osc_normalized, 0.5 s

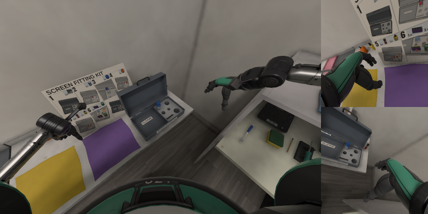R 423 -270 253, 0 0 -100, 95 30 0, 96, tips 15 -12 123, 21 106 124, 4 106 125, -13 107 122, -28 104 102. L 344 406 108, -1 -2 -100, -45 -89 2, 58, tips 15 -10 124, 24 -83 125, 7 -83 125, -10 -40 66, -22 -40 59. Base. Camera 93 -4 603, 64 -3 -77, -5 -100 0

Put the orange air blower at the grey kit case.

[0.000, 0.000, 0.000, 0.000, 0.000, 0.000, -1.00, 0.000, 0.000, 0.000, 0.000, 0.000, 0.000, 0.000, 0.000, 0.000, 0.000, 0.000, 0.000, 0.000, 0.000, 0.000, 0.143, 0.828, -0.004, 0.004, 0.006, 0.313, -0.21, 0.000, 0.000, 0.000, 0.000, 0.000, 0.000, 0.000, 0.000, 0.000, 0.000, 0.000, 0.000, 0.000, 0.000, 0.000, 0.000, 0.000, 0.000]
